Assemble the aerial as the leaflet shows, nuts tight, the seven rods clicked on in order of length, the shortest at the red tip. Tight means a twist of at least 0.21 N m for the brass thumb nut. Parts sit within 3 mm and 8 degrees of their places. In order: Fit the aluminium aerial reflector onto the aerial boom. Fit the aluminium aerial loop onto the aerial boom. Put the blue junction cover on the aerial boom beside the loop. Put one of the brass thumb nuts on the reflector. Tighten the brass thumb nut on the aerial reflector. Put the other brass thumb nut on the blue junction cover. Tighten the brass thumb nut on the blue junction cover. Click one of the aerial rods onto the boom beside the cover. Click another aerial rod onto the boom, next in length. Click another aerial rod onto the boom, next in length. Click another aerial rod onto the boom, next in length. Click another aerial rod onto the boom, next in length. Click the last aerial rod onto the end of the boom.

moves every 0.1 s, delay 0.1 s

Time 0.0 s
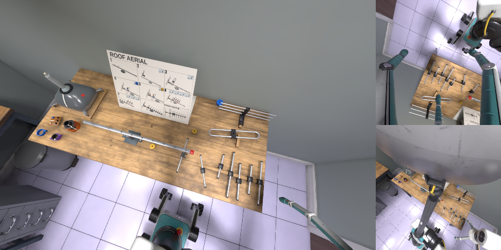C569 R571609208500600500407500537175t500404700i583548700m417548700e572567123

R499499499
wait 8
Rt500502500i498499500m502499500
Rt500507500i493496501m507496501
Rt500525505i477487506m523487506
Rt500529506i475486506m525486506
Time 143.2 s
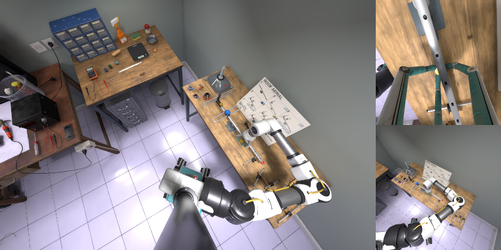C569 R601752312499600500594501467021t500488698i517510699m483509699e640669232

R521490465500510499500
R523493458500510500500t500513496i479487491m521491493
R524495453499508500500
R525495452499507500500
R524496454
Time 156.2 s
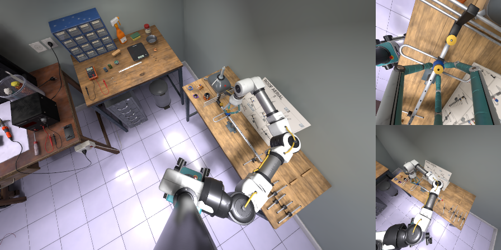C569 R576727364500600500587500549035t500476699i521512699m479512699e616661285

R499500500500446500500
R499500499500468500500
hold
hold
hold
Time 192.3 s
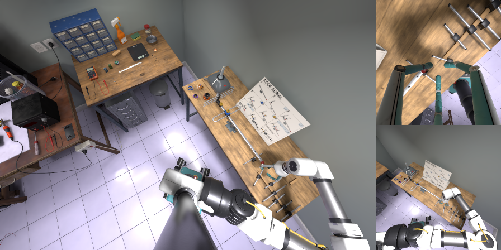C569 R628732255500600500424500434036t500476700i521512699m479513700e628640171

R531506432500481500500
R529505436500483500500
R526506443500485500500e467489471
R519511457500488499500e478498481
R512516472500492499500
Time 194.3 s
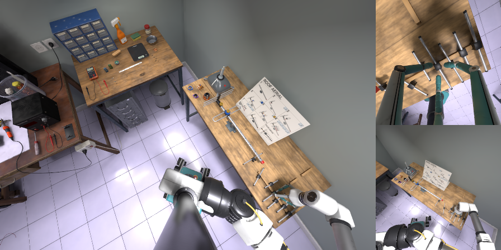C569 R644741223500600500449500414036t500476700i521512699m479513700e607630150

R496519503
R496521503500501500500
R498515502
R499507500
hold
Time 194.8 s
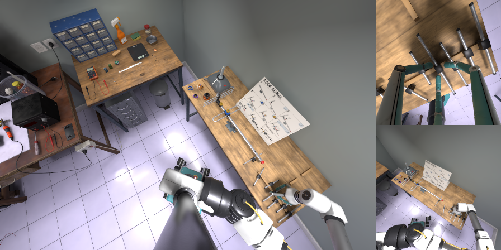C569 R643748224500600500448500414036t500476700i521512699m479513700e610631152

R498500500
hold
hold
R499499500
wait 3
Rt500505500i496498500m504497500
R499499500
Rt500505500i496498500m504497500
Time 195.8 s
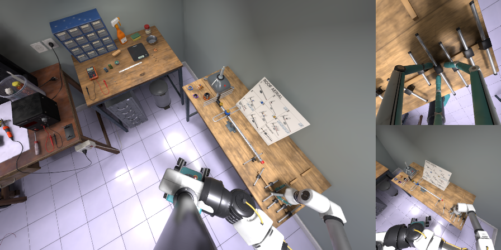C569 R643748223500600500448500415034t500477700i520511699m480512700e610631153

Rt500505500i496498500m505497500
Rt500501500i496498500m501500500
Ri496498500
Ri496498500
R499499500t500506498i495497498m508495497
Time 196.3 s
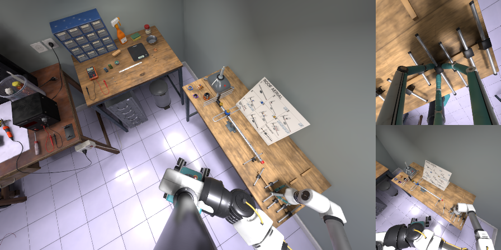C569 R643748223500600500448500415024t500481700i515508700m483511700e610631153

Rt500514496i486492495m517489494
R499496500t500520493i480488491m524485490
R499480500t500518494e493499494
R498462501m522485491e488495491
R495450507i480489491e488493491
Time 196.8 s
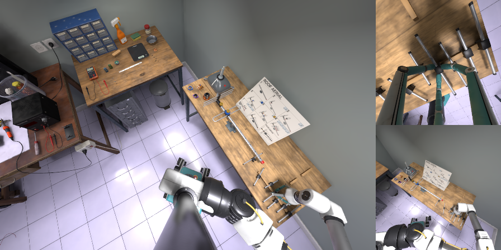C569 R643747223500600500448500415020t500484699i512507699m485510699e609631152

R490448517m521485491e495493497
R484459533e509499508
R477473548t500518494i479488491m523484490e524506520
R472486560t500521492i476486489m526482488e537513532
R469493566t500517495i481489492m521485491e544520541
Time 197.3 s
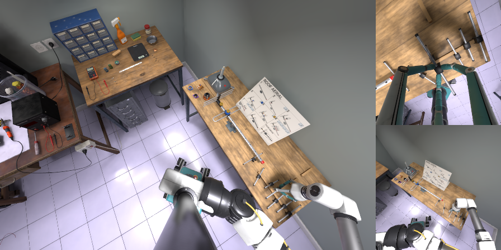C569 R639728233500600500448500415019t500484699i512507699m485510699e610629153

R468497568501500500500m521484491e545527547
R467498569
R467497569501500501500t500517494
R466497569
R467497568
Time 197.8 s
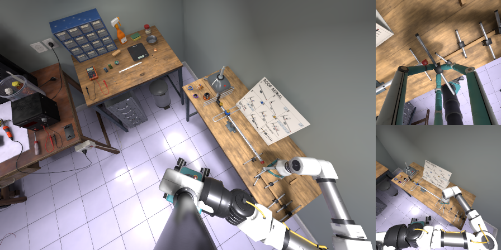C569 R625726263500600501448501415019t500484699i512507699m485510699e629641174

R466497568501500500500
R466497568
R466497568
R467497568e505528579
R467497568501500500500
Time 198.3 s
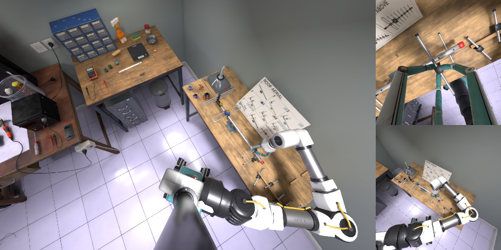C569 R610725293499600501448500415019t500484699i512507699m485510699e641660209

R466497568
R466497567
R467497567
R467496567502500500500
R468497563
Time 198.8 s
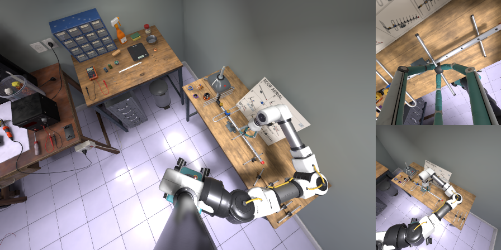C569 R597725323498600501448500415019t500484699i512507699m485510699e637669245

R471498558t500518494i480487491m522483490
R477503545t500520493i477485489m525481488
R484508531t500523491i474484487m528479486
R491511515t500524490i473484486m530479485
R496510505t500517494i481488492m521484491
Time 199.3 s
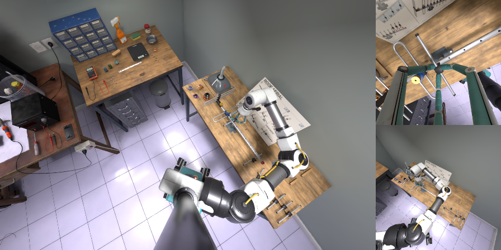C569 R586726347498600502448501415019t500484699i512507698m485509699e627671268

R499506501i482488492
R499503499
hold
hold
hold
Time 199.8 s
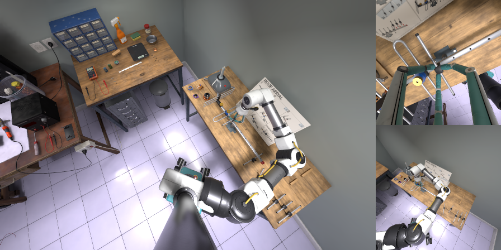C569 R585729349498600503448501415019t500484699i512507698m484509699e626672269

hold
R499499500
R499502500500499500500
R498506500499498501500
R498510500
R498510500499499501500
R499509500
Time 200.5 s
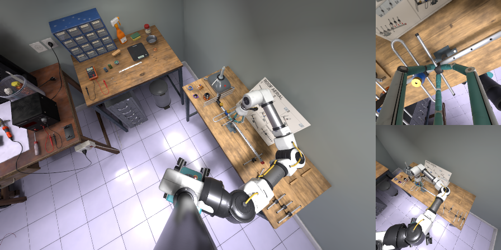C569 R585731349497600502449500414019t500484699i512507698m484509699e626673269

R499508499
R498507499
hold
Rt499518494i481487491m523482489
Rt499520493i478486490m526481488
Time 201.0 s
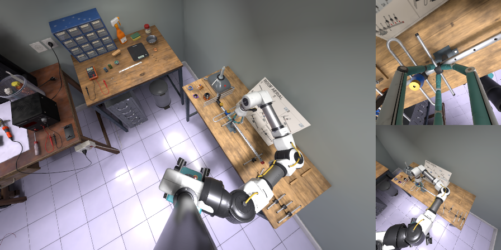C569 R585734349497600502450500414019t500484699i512507698m484509699e626675269

Rt499523492i475484488m529479486
Rt499524491i474484487m530479485
R499505499t499524491
R499509499t499524491
R499511499
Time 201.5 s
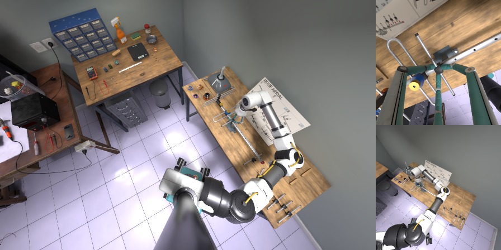C569 R585735349497600502450500414019t500484698i511506698m485509699e626675269

R499511499
R499506499i473484487m531482486
R499499499
R499496499
R499496499
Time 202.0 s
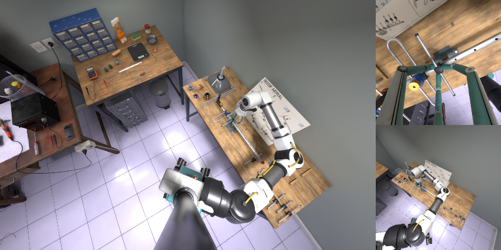C569 R585735349497600502450500414018t500484698i511506698m485509699e626675269

hold
Rt500517495i481489492m522486491
Rt500519493i478487490m525485489
Rt500522492i475485488m528483487
Rt500511497i487492495m515491495
Rt500501500i499500500m500500501
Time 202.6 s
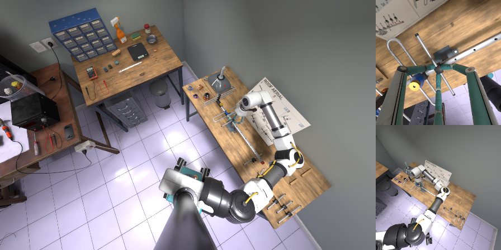C569 R585734349497600502450500414019t500484698i511507698m485509699e626675268

Rt500499500i501500500m499500500
Rt500499500i501501500m499501500
Rt500498499i501501499m499501499
Rt500498499i502501499m498501499
Rt500495500i506503500m497502499
Rt500496501i506503501m497501500
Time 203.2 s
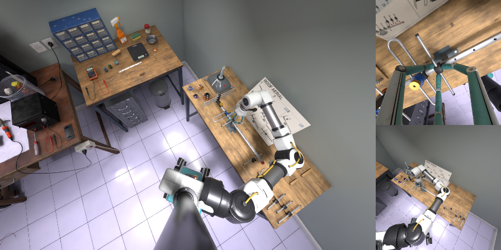C569 R585734349497600502450500414025t500480698i514508698m482511699e626674269

Ri505503501
hold
R499492498
R500480496
R505474488
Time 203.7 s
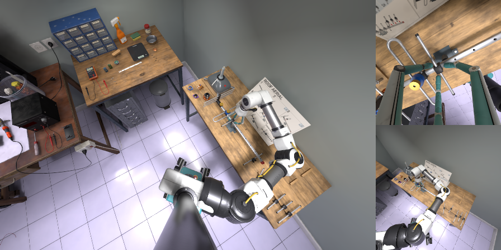C569 R585734349497600502450500414035t500476699i520512699m479512699e626674269

R511480475
R518491459
R525499445499500499500
R530502436
R532502432t500499500
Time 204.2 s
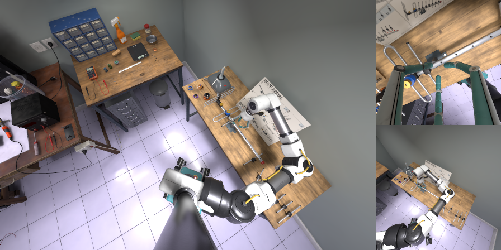C569 R591727336497600502450500414035t500476699i520512699m479512699e633671257

R532502431
R531502431
R531502431
R531502431499501500500
R532502432
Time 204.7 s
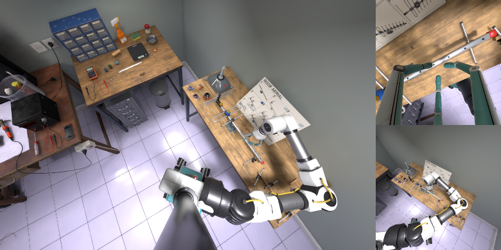C569 R605729306498600502450501414036t500475699i520512699m479512699e641666223

R532502432
R532502432
R532502431499500499500
R532502431e470455428
R532502431e465458435
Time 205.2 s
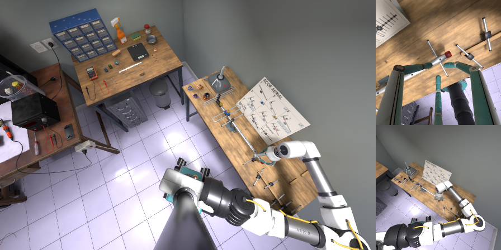C569 R620730276498600501449500414036t500475699i520512699m479512699e636649188

R532502432
R531502431
R532502431
R532502431e458475459
R532502431e460482464
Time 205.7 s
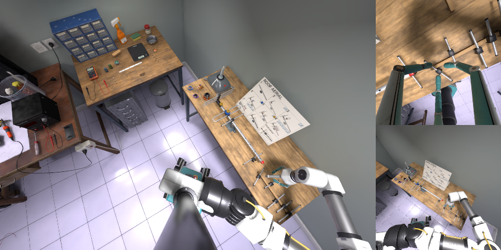C569 R635732246499600501449500414036t500475699i520512699m479512699e619631162

R532502431500501499500e462487468
R532502431e467492474
R532502432e471497477
R531503434499500499500e476501481
R529503438e481504485
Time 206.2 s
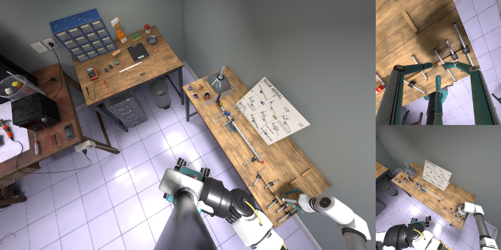C569 R650733215499600501448500415036t500475699i520512699m479512699e602625148

R524506449e489507490
R517512464
R509516479
R504515491
R501509498
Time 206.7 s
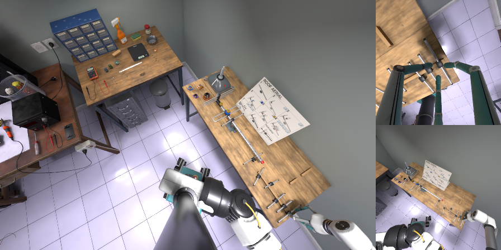C569 R660738194499600501448500414036t500475699i520512699m479512699e596627143

R499505501
hold
hold
hold
R496510501
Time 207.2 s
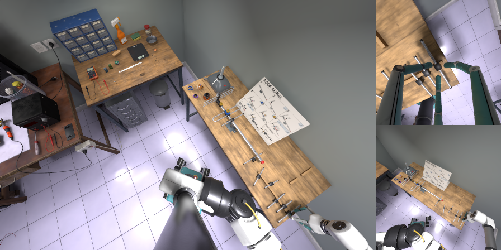C569 R660741193500600500448500414036t500475699i520512699m479512699e597628144

R494520502
R495522502
R497515502
R498508501
hold
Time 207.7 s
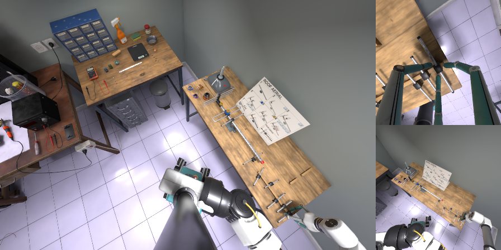C569 R659748194500600500448500414036t500475699i520512699m479512699e599629144

hold
R499499500
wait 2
Rt500504500i497498500m504498500
hold
Rt500504500m504498500
Rt500504500i497498500m504498500
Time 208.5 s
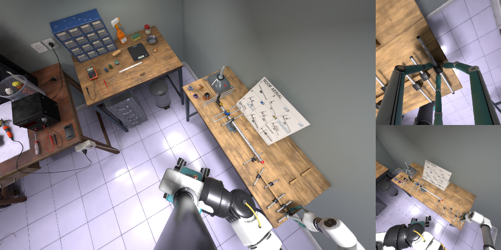C569 R659749194500600500448500414030t500478699i518511699m482511699e599630144

Rt500504500m504498500
Rt500499500i497498501m500499500
Ri497498501m499500500
Ri496498500
Ri495497500
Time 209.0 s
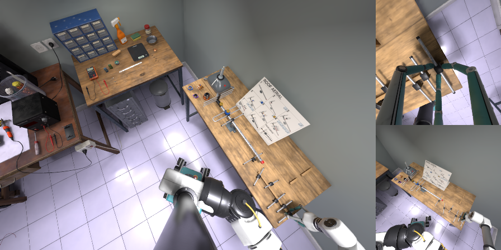C569 R659749194500600500448500414025t500479699i514508700m483510700e599630144

Rt500501500i498499499m502499499
Rt500510497i487493495m514492495
Rt500519494i477487489m525486490
Rt500524491i469482485m531482486
Ri470483485m530483486
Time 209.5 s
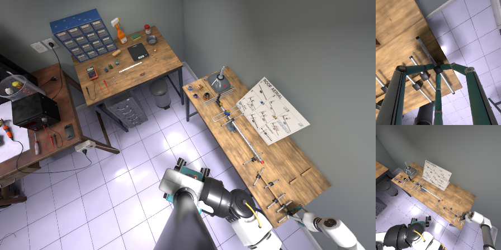C569 R659749194500600500448500414020t500482698i511506699m485509699e599630144

R499491501e500504499
R498476503t500514495i479488490m521488491e495498497
R493468510t500514496
R486470521
R477479535
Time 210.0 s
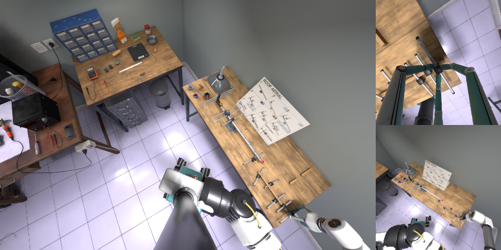C569 R658742196500600500448500414019t500482698i511506699m485509699e597628144

R469487549e512496510
R463491559e518499513
R459492563e523502517
R458492565501500501500e528504521
R458492565e532508524
